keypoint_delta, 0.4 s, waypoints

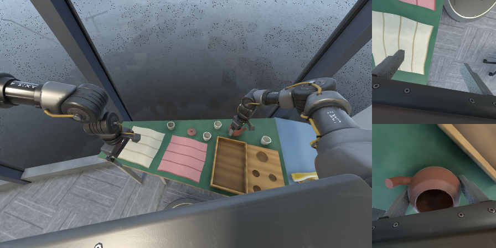R 340 704 484, 0 100 0, -81 0 -58, 90. L -260 512 237, 0 100 0, -30 0 -95, 110. Base. Camera 734, 0 79 61, 100 0 0

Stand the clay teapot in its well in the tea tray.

R503477495493500497507500505 L500500500
